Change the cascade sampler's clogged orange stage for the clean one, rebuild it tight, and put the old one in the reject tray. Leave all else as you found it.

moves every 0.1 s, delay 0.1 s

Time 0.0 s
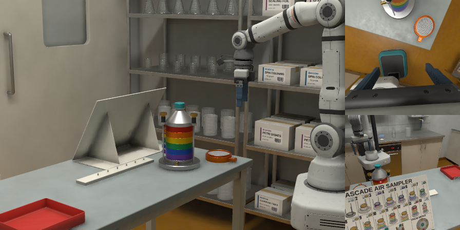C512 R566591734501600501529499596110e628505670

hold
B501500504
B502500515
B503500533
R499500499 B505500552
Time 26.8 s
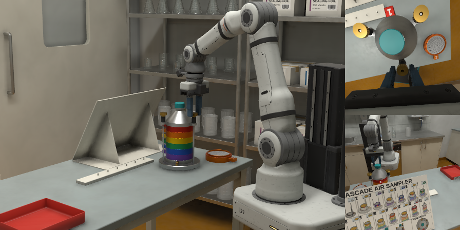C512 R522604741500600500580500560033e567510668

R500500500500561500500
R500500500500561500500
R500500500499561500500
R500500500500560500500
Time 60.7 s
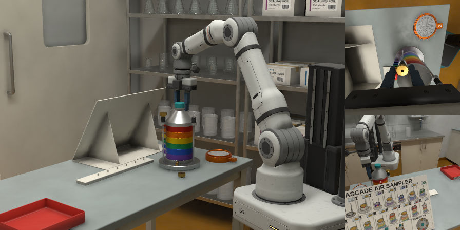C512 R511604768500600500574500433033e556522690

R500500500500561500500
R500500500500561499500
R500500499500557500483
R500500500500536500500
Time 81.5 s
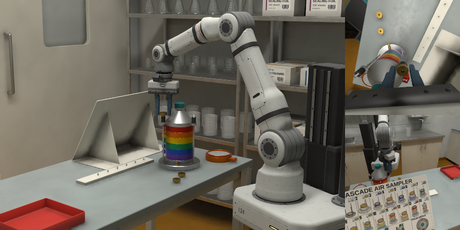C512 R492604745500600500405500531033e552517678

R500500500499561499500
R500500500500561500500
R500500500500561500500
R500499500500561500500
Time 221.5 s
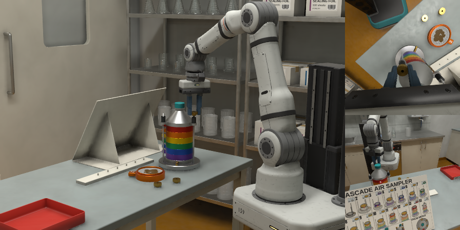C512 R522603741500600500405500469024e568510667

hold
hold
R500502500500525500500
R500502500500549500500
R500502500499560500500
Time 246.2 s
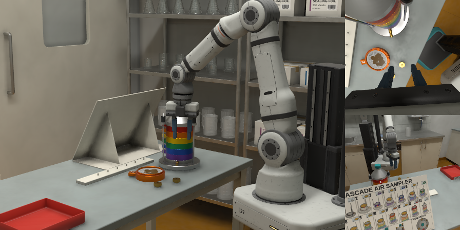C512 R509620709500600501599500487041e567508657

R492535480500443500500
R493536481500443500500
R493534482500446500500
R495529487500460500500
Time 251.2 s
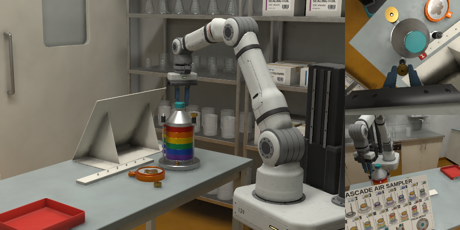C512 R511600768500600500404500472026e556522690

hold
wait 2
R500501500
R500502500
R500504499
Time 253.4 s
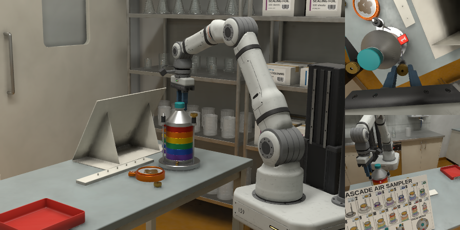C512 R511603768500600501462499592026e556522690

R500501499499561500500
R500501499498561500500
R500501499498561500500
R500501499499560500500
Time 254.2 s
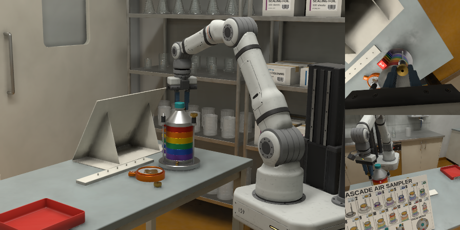C512 R511603768501600501598499518026e556522690

R499501499499561501500
R499501499499561501500
R499501500499561501500
R499501500499560501500
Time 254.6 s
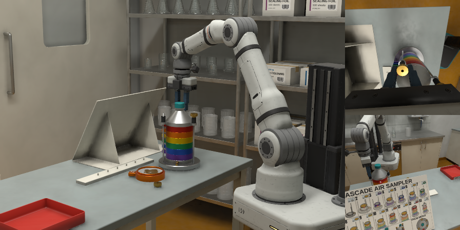C512 R511603768501600500575500434026e556522690

R499501500499560500500
R499501500499561500500
R499501500500561500500
R499501500499561500500
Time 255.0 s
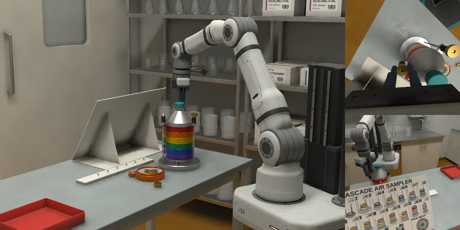C512 R511604768500600500497500400026e556522690

R499501500499557500510
R499501500500536500507
hold
R500499500500502501500
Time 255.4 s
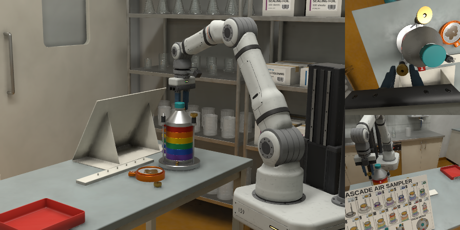C512 R510604768500600500429501429036e556522690

hold
hold
hold
hold
hold
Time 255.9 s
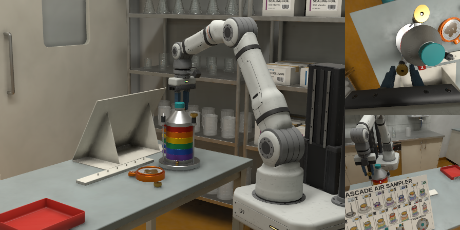C512 R510604768500600500428500431033e556522690

R500500500500475500500
R500500500500450500500
R500500500501440500500
R500500500501440500500
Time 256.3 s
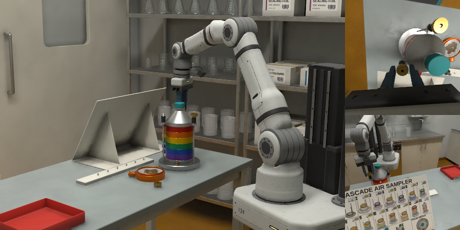C512 R510604768500600500467500406033e556522690

R500500500500440500500
R500500500500439500500
R500500500501439500500
R500499499501439500500
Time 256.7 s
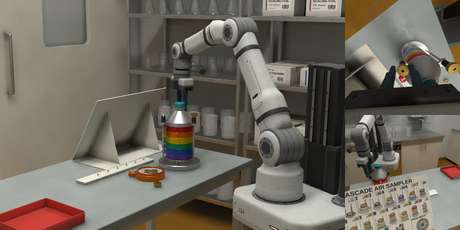C512 R510604768500600500552500415033e556522690

R500500499500439500500
R500500500500440500500
R500500500500440500500
R500499500501439500500
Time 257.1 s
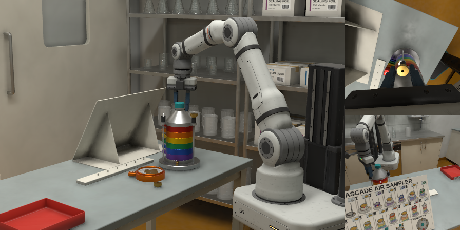C512 R510604768500600500599500487033e556522690

R500500500501439500500
R500500500500440500500
R500500500500440500500
R500500500500439500500
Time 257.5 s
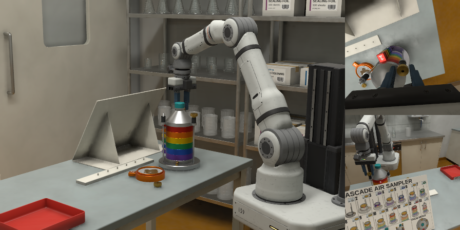C512 R510604768500600500573500569033e556522690

R500500500501439500500
R500500500501439500500
R500500500500439500500
R500499500500439500500
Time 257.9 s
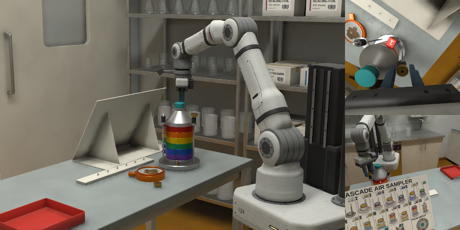C512 R510604768500600500491500600033e556522690

R500500500501440500500
R500500500501440501500
R500500499500439500500
R500500500500439500500
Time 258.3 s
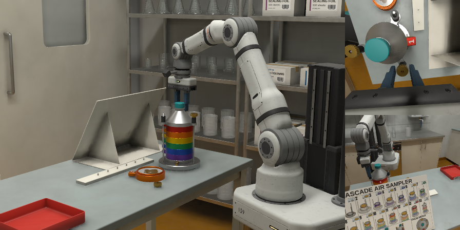C512 R510604768500600500417500556033e556522690

R500500500501440500500
R500499500501444501483
R500499500500464500500
R500500500500486500500
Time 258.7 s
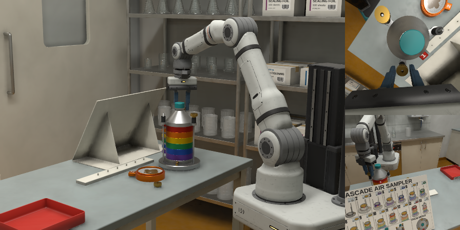C512 R510604768500600500403500477033e556522690

hold
hold
hold
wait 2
R499500500500525500500
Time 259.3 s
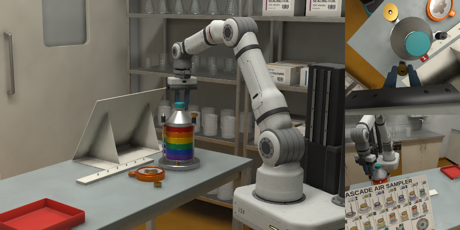C512 R511604768500600500404500472025e556522690

R499500500499550500500
R499500500499560500500
R499500500500561500500
R499500500500561500500
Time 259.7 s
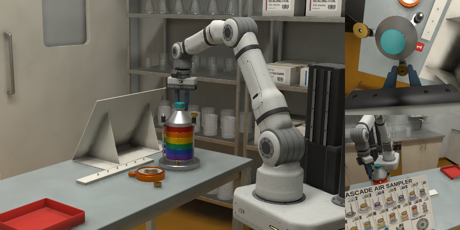C512 R511604768500600500408500539025e556522690

R499500500499561500500
R499500500499561500500
R499500500499561500500
R500500500499561500500
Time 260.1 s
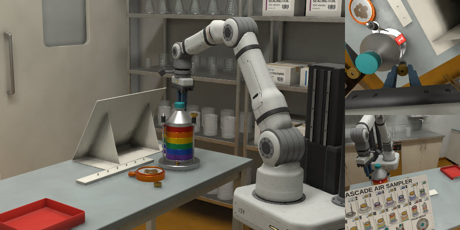C512 R511604768500600500472500596025e556522690

R500500500499561500500
R500500500499561500500
R500500500499561500500
R500500500499561500500
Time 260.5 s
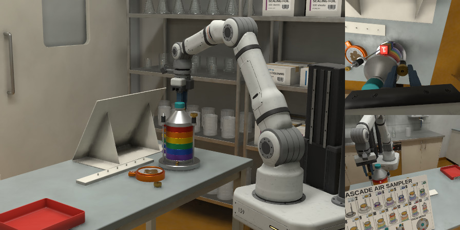C512 R511604768500600500558500582025e556522690

R500500500499560500500
R499500500499560500500
R499500500500561500500
R499500500500561500500
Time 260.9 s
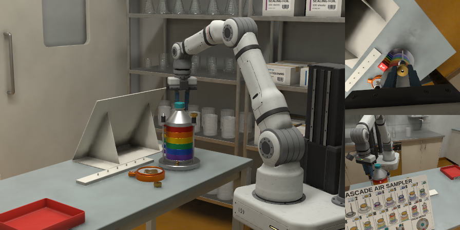C512 R511604768500600500600500507025e556522690

R499500500500561500500
R499500500499561500500
R499500500499561500500
R499500500500561500500
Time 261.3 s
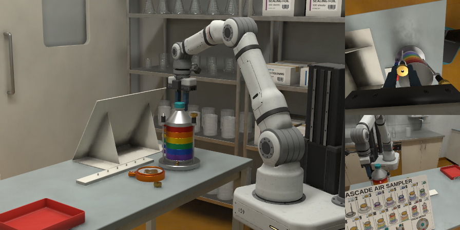C512 R511604768500600500568500426025e556522690

R500500500500560500500
R500500500500560500500
R500500500500561500500
R500500500499561500500
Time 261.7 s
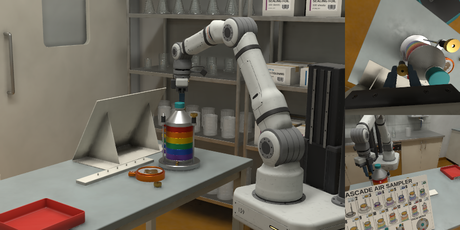C512 R511604768500600500485500401025e556522690

R500500500499557500510
R500500500500536500509
R500500500500513500500
hold
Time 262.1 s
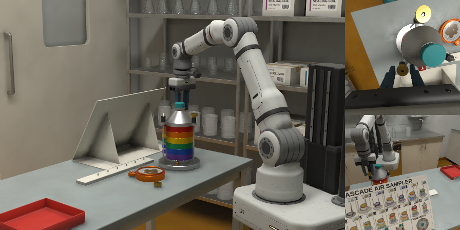C512 R511604768500600500428500430034e556522690

hold
hold
R500500499500475500500
R500500500500451500500
R500500500500440500500
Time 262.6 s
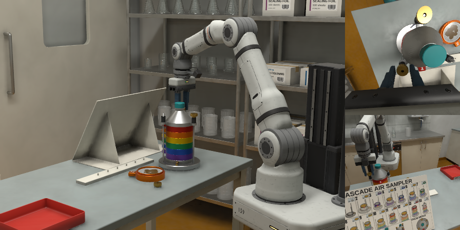C512 R511604768500600500438500422034e556522690

R500500500500440500500
R500499500500439501500
R499499500501439501500
R500500500501439500500
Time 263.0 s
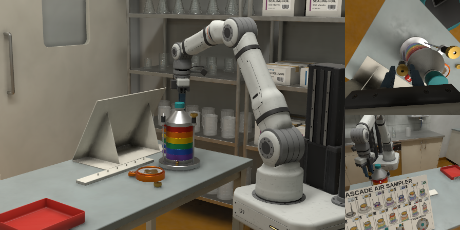C512 R510604768500600500521500402034e556522690

R500500499501439500500
R500500500500440500500
R500500500500440500500
R500500500500439500500
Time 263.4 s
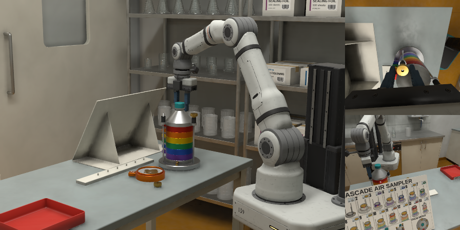C512 R510604768500600500589500455034e556522690

R500500500500439500500
R500500500501440500500
R500500500501440500500
R500499500501439500500
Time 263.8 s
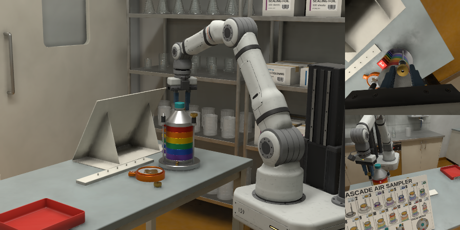C512 R510604768500600500591500541034e556522690

R500499500500439500500
R500500500500439500500
R500500500500439500500
R500500500501440500500
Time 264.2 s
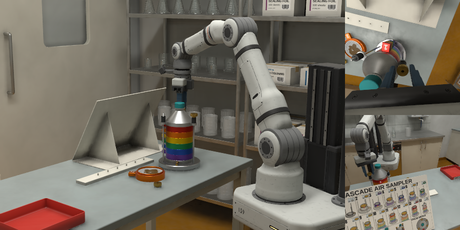C512 R510604768500600500525500597034e556522690

R500500500501440500500
R500500500501439500500
R500500500500439500500
R500500500500439500500
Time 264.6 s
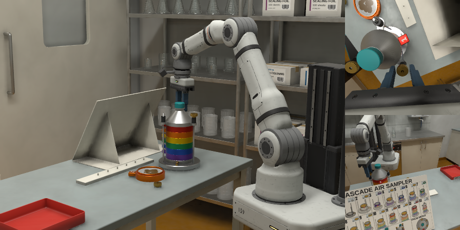C512 R510604768500600500440500580034e556522690

R500500500500440501500
R500500500501440501500
R500499500501443500482
R500499499500464500500
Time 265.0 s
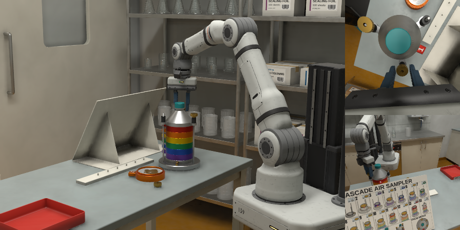C512 R510604768500600500400500504034e556522690

R500500500500487500500
hold
R499500500500500500500
hold
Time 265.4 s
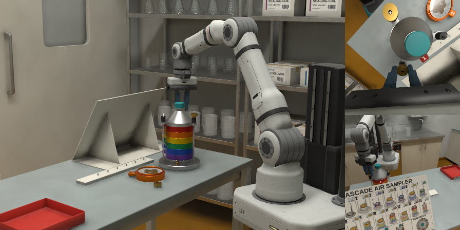C512 R511604768500600500404500472025e556522690

hold
R499500500500525500500
R499500500500550500500
R499500500499560500500
R500500500499561500500
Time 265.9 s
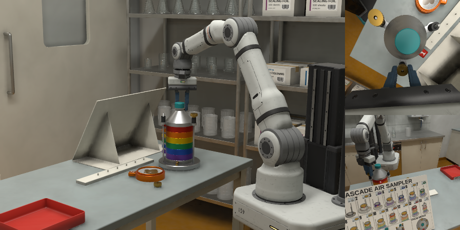C512 R511604768500600500400500506024e556522690

R500500500499561500500
R500500500499561500500
R500500500499561500500
R500500500499561500500
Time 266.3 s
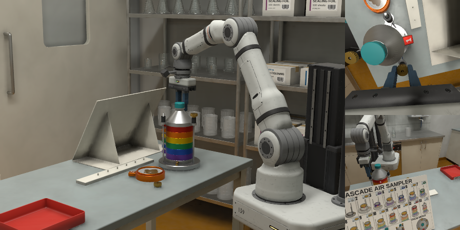C512 R511604768500600500442500582024e556522690

R500500500499561500500
R500500500499561500500
R500500500499561500500
R500500500499561500500
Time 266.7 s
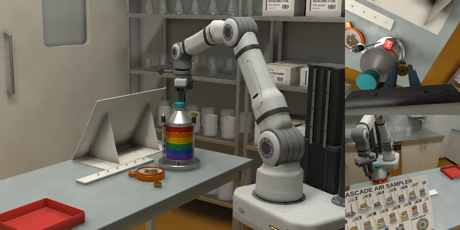C512 R511604768500600501528499596024e556522690

R500500500499560501500
R500500500499560501500
R500500500499561501500
R499500500499561501500
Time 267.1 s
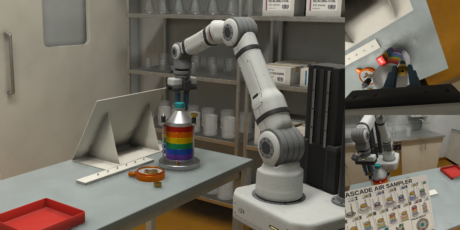C512 R511604768501600501592499539024e556522690

R499500500499561501500
R499500500499561501500
R499500500499561501500
R499500500499561501500
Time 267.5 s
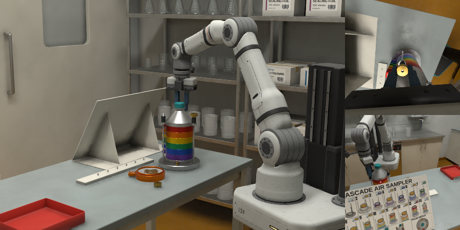C512 R511604768501600501588499453024e556522690

R499500500499560501500
R499500500500560501500
R499500500500561500500
R499500500500561500500
